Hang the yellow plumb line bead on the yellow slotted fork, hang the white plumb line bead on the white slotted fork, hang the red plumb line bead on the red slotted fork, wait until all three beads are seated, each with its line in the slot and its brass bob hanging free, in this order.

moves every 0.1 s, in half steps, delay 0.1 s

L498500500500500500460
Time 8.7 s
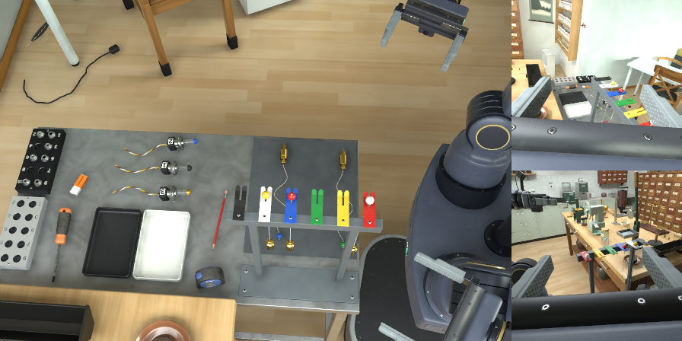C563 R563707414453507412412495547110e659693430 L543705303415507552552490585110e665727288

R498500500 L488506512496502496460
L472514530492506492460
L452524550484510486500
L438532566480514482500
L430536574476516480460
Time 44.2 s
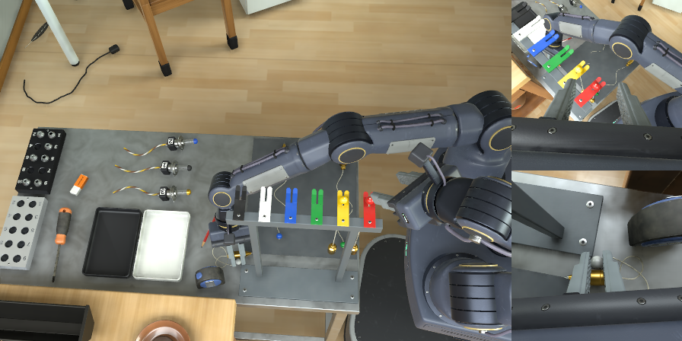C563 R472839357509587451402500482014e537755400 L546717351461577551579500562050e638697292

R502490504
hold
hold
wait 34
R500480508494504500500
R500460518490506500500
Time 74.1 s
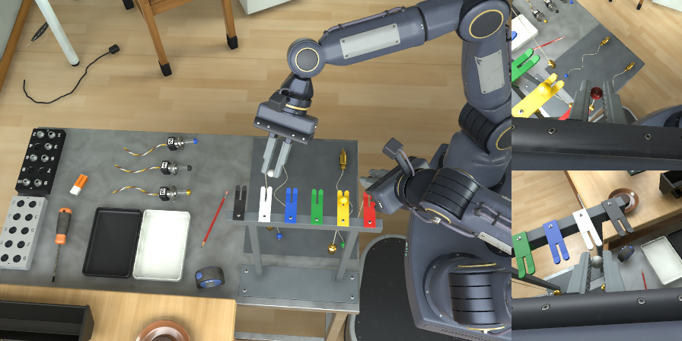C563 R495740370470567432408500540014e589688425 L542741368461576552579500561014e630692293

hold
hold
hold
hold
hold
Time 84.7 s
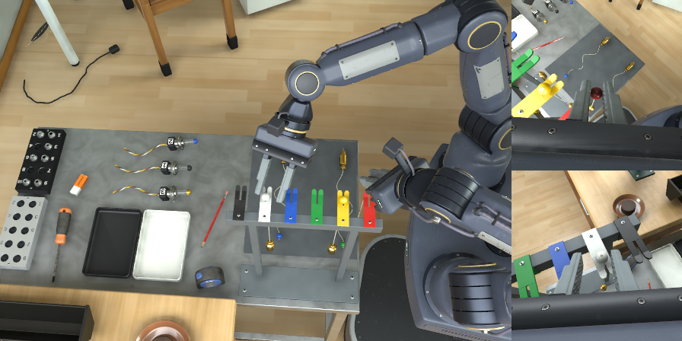C563 R494742359470567432408500540034e586689419 L542741368461576552579500561014e630692293

R516460530
R520450538
R522438546
R524432550
R524430550
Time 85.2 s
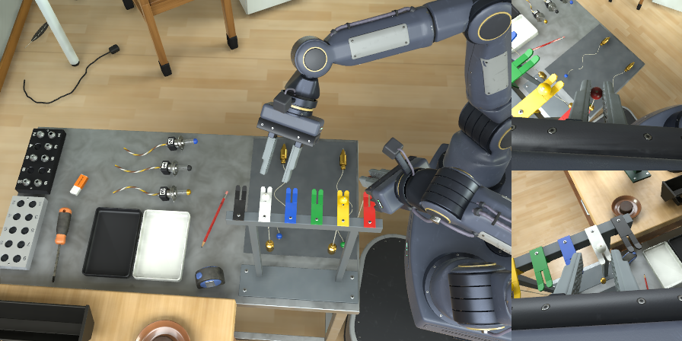C563 R498730368470567432408500540034e593686424 L542741368461576552579500561014e630692293

R522434544
R516446536
R514460526
R508478514
R504490504
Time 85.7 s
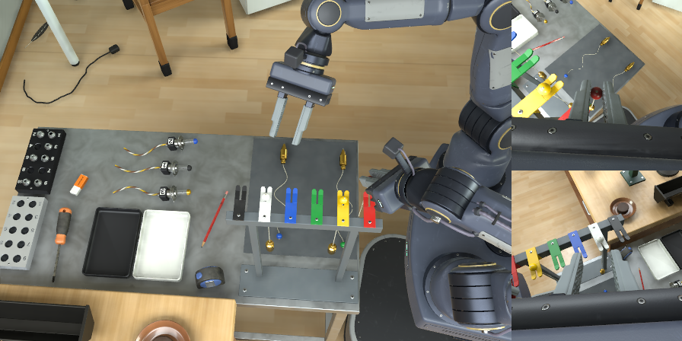C563 R503717377470567432408500540034e597686427 L543741368461576552579500561014e630692293

R502498500
hold
hold
L502498498
L502498496
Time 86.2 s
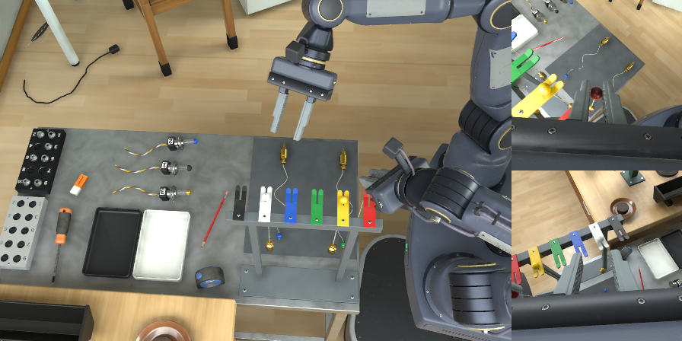C563 R503716378470567432408500540034e597686427 L543741368461576551579500561014e630692293

L502498490
L502500486
L502500484
L502498482
L502498480
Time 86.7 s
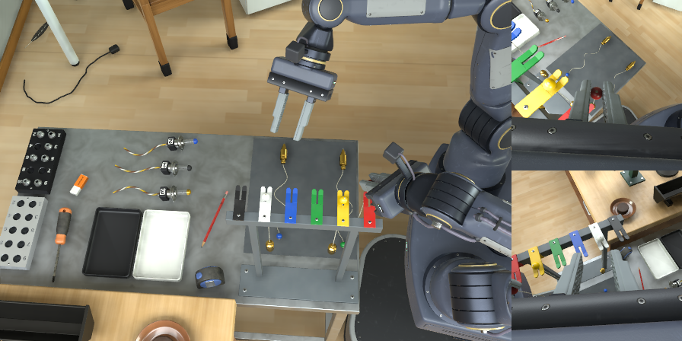C563 R503716378470567432408500540034e597686427 L542741365461576552579500561014e632693292

L500498482
L500500482
L500502482
L502502482
L502504484
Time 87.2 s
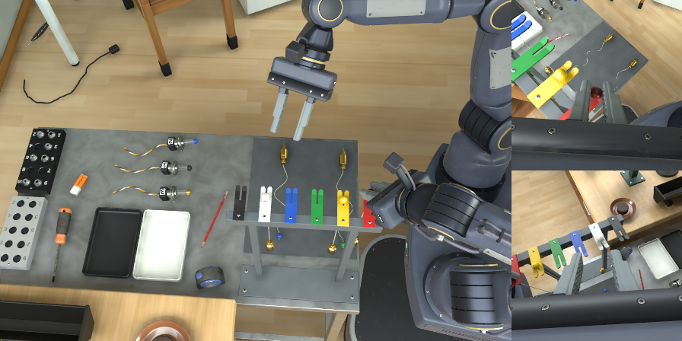C563 R503716378470567432408500540034e597686427 L542741360461576552579500561014e633695291

L502504486
L500504492
L500502496
hold
hold
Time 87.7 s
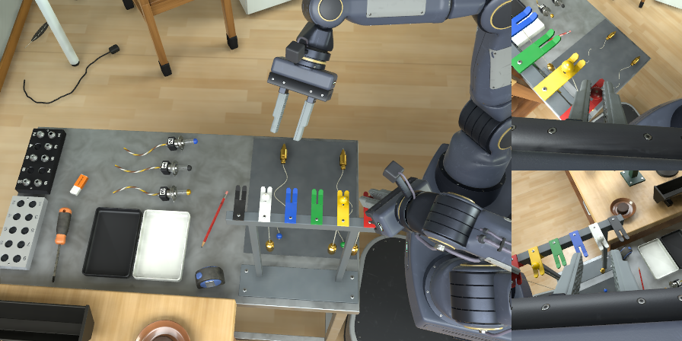C563 R503716378470567432408500540034e597686427 L542742358461576552579500561014e634695291

hold
L502500500500500500520
hold
hold
hold
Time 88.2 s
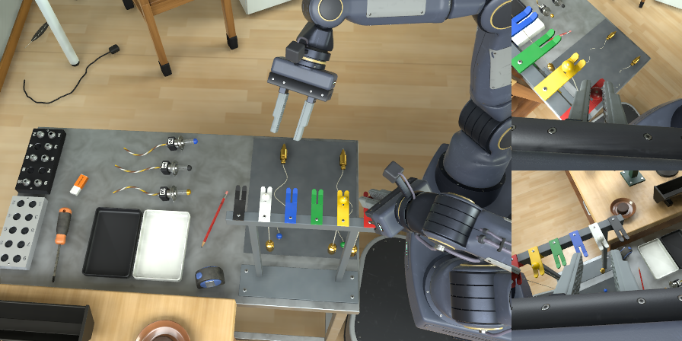C563 R503716378470567432408500540034e597686427 L542742358461576552579500561028e634695291

hold
hold
hold
hold
L506488494
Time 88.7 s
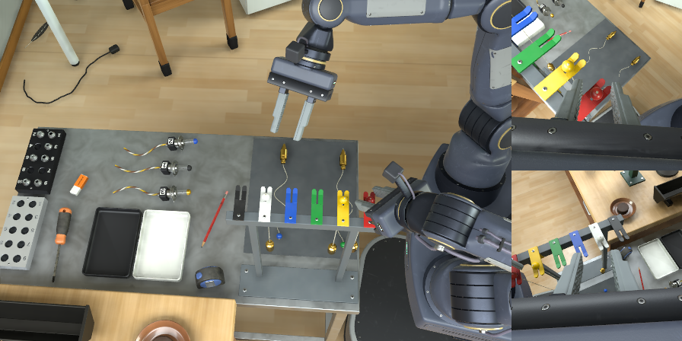C563 R503716378470567432408500540034e597686427 L542742358461576552579500561034e634695291

L510476490
L514460486
L516450482500500500516
L516440480
L516432482
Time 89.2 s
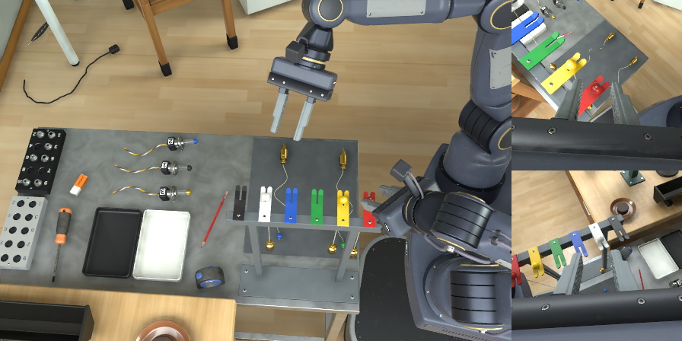C563 R503716378470567432408500540034e597686427 L544734354461576552579500561034e638698291

L512432486
L510436490
L508448492
L506460496
L502476498
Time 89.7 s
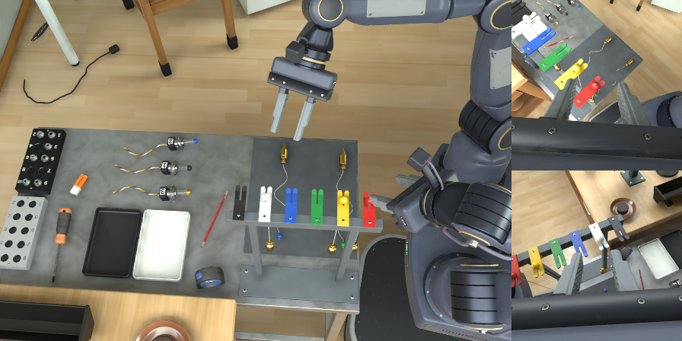C563 R503716378470567432408500540034e597686427 L547718351461576552579500561050e638697292

hold
hold
hold
hold
hold
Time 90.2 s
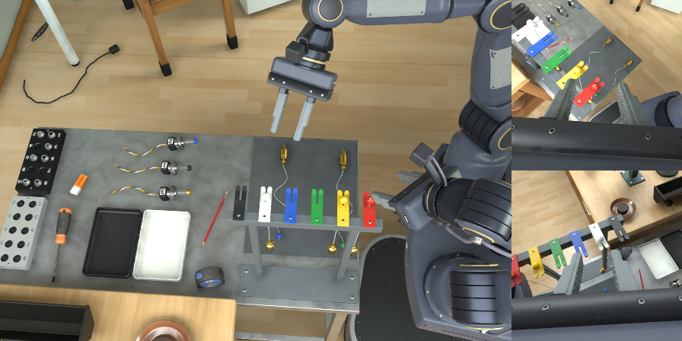C563 R503716378470567432408500540034e597686427 L547716351461576552579500561050e638697292

hold
hold
hold
hold
hold
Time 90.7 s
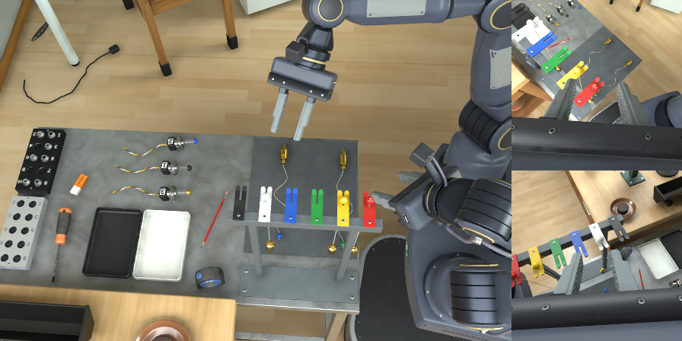C563 R503716378470567432408500540034e597686427 L547717351461576552579500561050e638697292

hold
hold
hold
hold
hold
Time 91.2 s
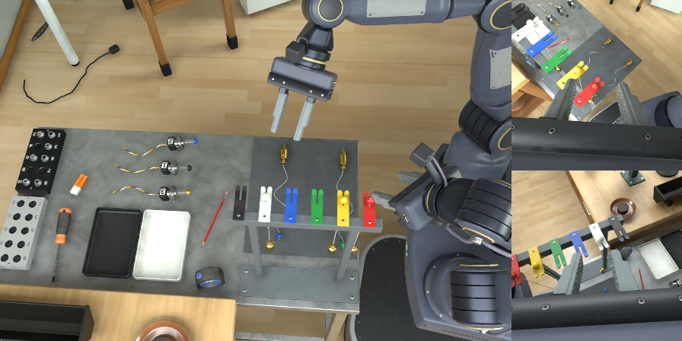C563 R503716378470567432408500540034e597686427 L547717351461576552579500561050e638697292

hold
hold
hold
hold
hold
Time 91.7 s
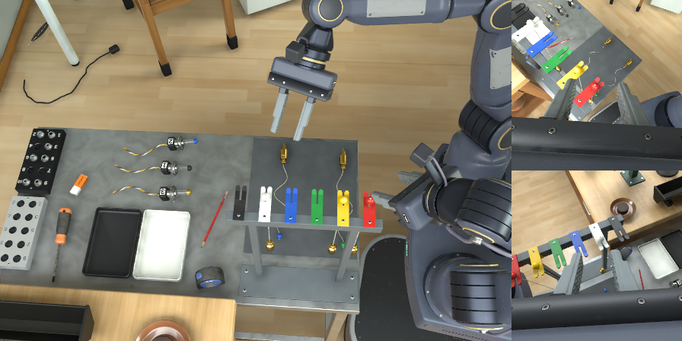C563 R503716378470567432408500540034e597686427 L547717351461576552579500561050e638697292

hold
hold
hold
hold
hold
